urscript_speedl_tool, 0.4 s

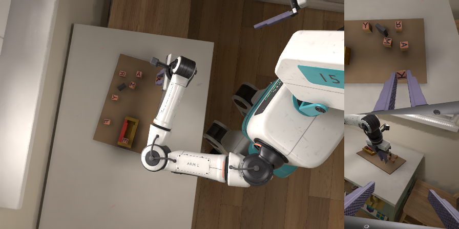R 297 1020 476, -80 57 -19, -24 0 97, 128. L -26 1219 266, -32 94 6, 15 -1 99, 23. Camera 1302, 2 99 10, 100 -2 0

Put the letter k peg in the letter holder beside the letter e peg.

speedl(in_tool([0.000, 0.000, 0.000, 0.00, 0.00, 0.00]), a=5) # right
rq_move(0) # right
speedl(in_tool([0.078, -0.166, -0.015, 0.36, 0.01, -0.98]), a=5) # left
rq_move(255) # left
